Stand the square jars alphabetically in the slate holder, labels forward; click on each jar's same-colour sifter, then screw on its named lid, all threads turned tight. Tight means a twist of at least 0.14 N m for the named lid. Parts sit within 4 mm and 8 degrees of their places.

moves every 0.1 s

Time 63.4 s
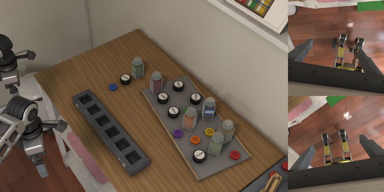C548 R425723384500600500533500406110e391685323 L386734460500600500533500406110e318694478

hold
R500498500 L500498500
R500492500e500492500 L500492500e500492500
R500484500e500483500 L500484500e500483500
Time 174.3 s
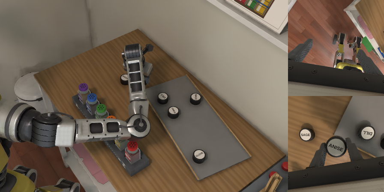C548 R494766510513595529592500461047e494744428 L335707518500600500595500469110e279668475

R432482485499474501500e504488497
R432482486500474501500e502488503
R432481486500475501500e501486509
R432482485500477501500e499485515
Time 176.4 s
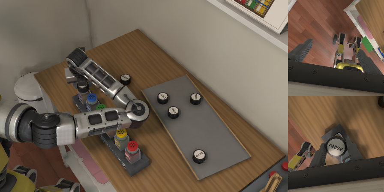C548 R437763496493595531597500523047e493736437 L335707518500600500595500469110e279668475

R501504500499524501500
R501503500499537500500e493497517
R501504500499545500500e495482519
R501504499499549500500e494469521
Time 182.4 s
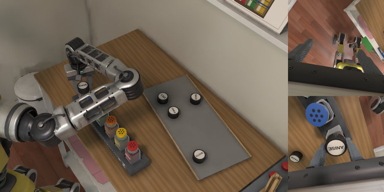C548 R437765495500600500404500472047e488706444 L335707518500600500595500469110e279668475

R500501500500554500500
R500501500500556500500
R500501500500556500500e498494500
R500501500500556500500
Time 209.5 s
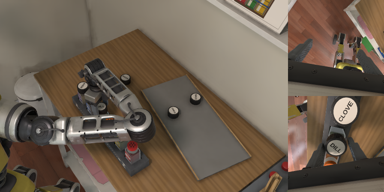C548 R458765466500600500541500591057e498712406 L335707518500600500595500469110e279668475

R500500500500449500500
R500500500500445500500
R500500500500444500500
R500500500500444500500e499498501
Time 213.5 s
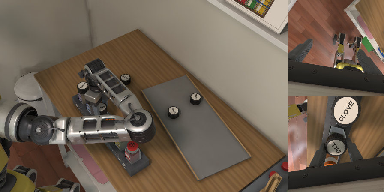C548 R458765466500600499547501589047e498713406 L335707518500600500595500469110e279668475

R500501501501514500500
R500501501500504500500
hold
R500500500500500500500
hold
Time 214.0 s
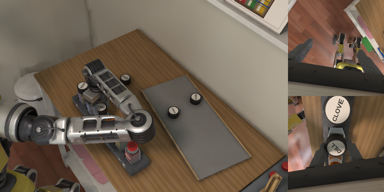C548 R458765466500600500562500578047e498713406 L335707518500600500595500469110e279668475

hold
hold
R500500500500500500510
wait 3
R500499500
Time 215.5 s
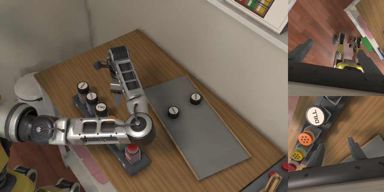C548 R478755473494600500502500600057e498714404 L335707518500600500595500469110e279668475

R538510512500449503500e500496510
R537510511499448503500e500494514
R536509510499447502500e500494518
R536510510498447502500e499494521
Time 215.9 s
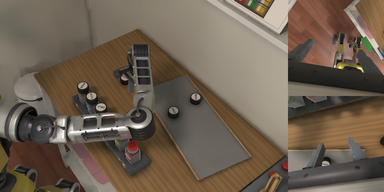C548 R494759478491599493432500574057e498712410 L335707518500600500595500469110e279667475

R536510510497447501507e498493523
R536509510496447501500
R536509510496447500500
R537509511497446499500
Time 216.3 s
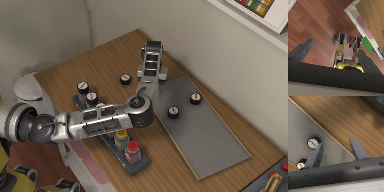C548 R509763482499599483400499505064e497710420 L335707518500600500595500469110e279668475

R538509511497446498500
R538509512496447498500
R540510513497447497500
R541510515498447496500e498501510
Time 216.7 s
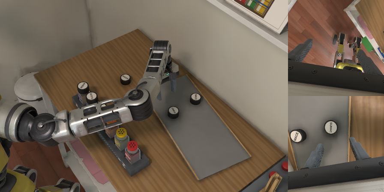C548 R523766486512598482419499441064e496711427 L335707518500600500595500469110e279668475

R543510516498446496500e498502508
R545510518499446495500e499505509
R546512518499449495500
R546513518500454495500
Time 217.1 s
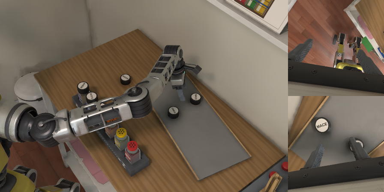C548 R542770493526596496484500401064e495713431 L335707518500600500595500469110e279668475

R540514516501463496500
R530515513501474497500
R518513509501485498500
R508507505
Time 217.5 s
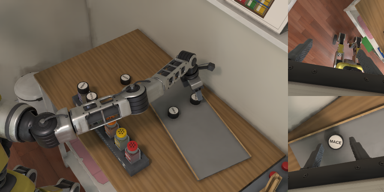C548 R557776499529595510532500405064e492719440 L335707518500600500595500469110e279668475

hold
hold
hold
R500509500
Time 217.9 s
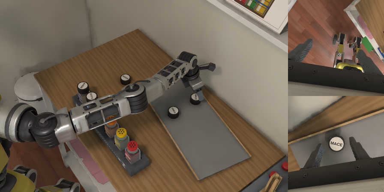C548 R557777499529595511533500406064e492720441 L335707518500600500595500469110e279668475

R499517500499500500500
R499521500
R500519501
R500514501
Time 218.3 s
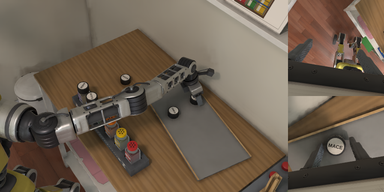C548 R557785499529595510533500406064e492724442 L335707518500600500595500469110e279668475

R500507501501500500460
R499502500500500500460
R500500499500500500460
R500500500500500500490
R500500500500500500490
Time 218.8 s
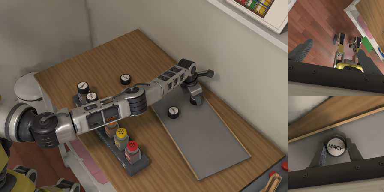C548 R557786499529595510533500406047e492724442 L335707518500600500595500469110e279668475

R500500500500500500490
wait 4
R492492496500502500500
R483484491500503500500
R472480484500506500500
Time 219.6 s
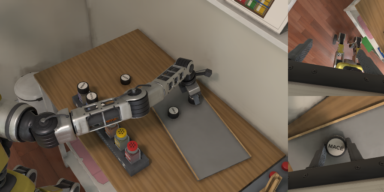C548 R554783498530595510531500405047e494721435 L335707518500600500595500469110e279668475

R464480480500508500500
R455479475500512501500
R449478471500515501500
R445478469499518501500
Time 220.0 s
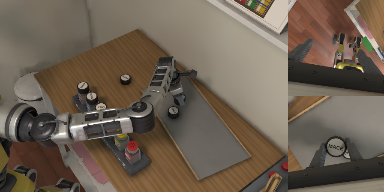C548 R536774488531595505515501401047e498716416 L335707518500600500595500469110e279668475

R444478469499520501500
R444478469499521501500
R444478468499522501500
R443479468499522501500
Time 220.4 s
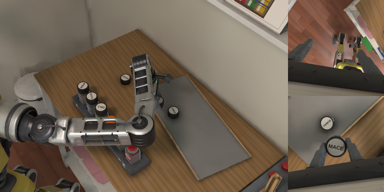C548 R512765474531595496485501401047e498717404 L335707518500600500595500469110e279668475

R443479469499521501500
R443478469499520501500e499495495
R443479468499519501500e499492498
R446483470499517501500e499490501
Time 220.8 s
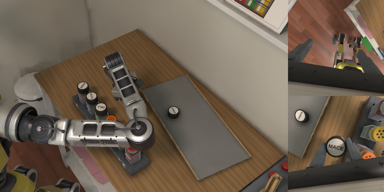C548 R488755461529595488457502410047e498716401 L335707518500600500595500469110e279667475

R450488473499514501500e498485503
R460496478498510501500
R472504484498506501500
R485506492499503501500
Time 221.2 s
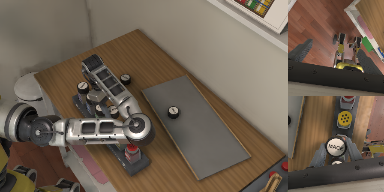C548 R471753451527595483444501417047e497712402 L335707518500600500595500469110e279668475

R494503497
hold
hold
R500507501500500501500
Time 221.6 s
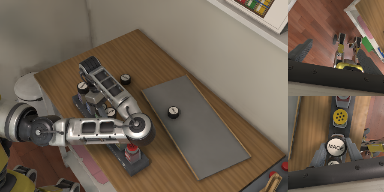C548 R470754451526595483443500418047e497712402 L335707518500600500595500469110e279668475

R500514501
R500517500
R500516500
R500514500
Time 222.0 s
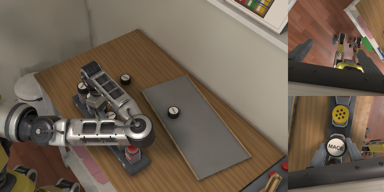C548 R469761451525595482443500418047e498714402 L335707518500600500595500469110e279668475

R500511500500502500500
R500507499500513500500
R499504499500526500500
R499504499500538501500
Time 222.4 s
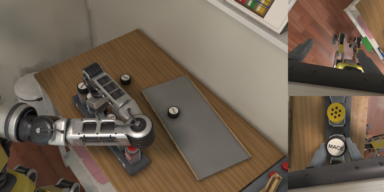C548 R469763451523595480433500426047e498714403 L335707518500600500595500469110e279668475

R499504499500545501500e500500499
R498504499500549500500e500501496
R498504499500550500500e499505494
R498504499500550500500
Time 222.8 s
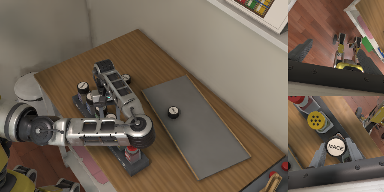C548 R469763450503595469400500491047e498715402 L335707518500600500595500469110e279668475

R498504500500550500500
R498504500500549500500
R499504501500549500500
R499504501500550500500
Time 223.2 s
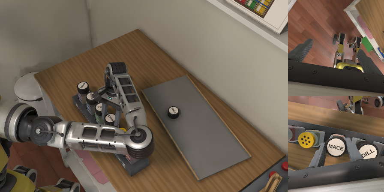C548 R468763450482595475419500559047e497720395 L335707518500600500595500469110e279668475

R499504501500550500500
R499504501500550500500
R500504502500550500500e490524477
R500504502500549500500
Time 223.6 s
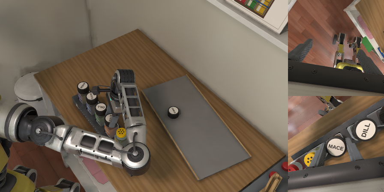C548 R467763451470595494479500598047e494729385 L335707518500600500595500469110e279667475

R500504502500549500500
R500504502500550500500
R501504502499550500500e488521481
R501502501500550500500e487519483
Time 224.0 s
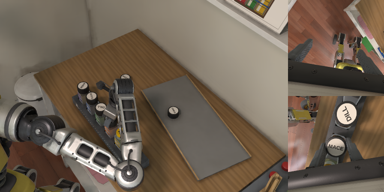C548 R467764452473595515549500587047e489738377 L335707518500600500595500469110e279668475

R501501501500546500500
R501501501500529500500
R500501500499511501500
R500501500
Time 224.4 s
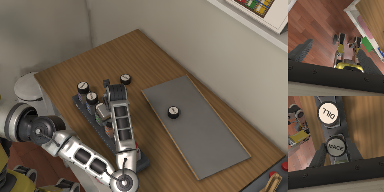C548 R468764452482595525581500558047e486741373 L335707518500600500595500469110e279668475

R500501500500500500500
hold
hold
R500501500500500500510
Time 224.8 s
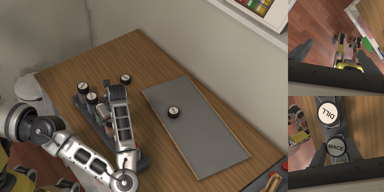C548 R468764452482595525582500558047e486741373 L335707518500600500595500469110e279668475

hold
hold
hold
R500500500499497500500
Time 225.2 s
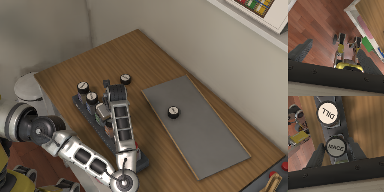C548 R468764452482595525582500558057e486741373 L335707518500600500595500469110e279668475

R500500500499486499500e504498507
R500500499498473498500
R500500499498461497500
R499500498497453496500e514482518
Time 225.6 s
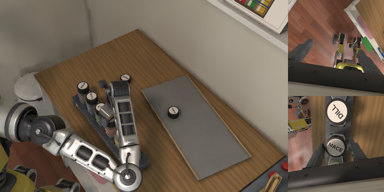C548 R468764452478596518563500578057e489737377 L335707518500600500595500469110e279667475

R499500498498450496500
R500500499499449495500
R501500499501449495500
R501500499501449495500
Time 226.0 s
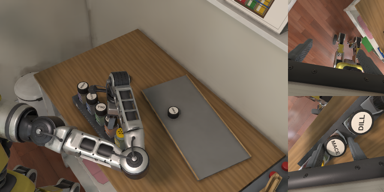C548 R468764451480598497485500599057e494729385 L335707518500600500595500469110e279668475

R501500499502449495500
R501501499503449496500
R501501499504449497500
R501500500504449497500
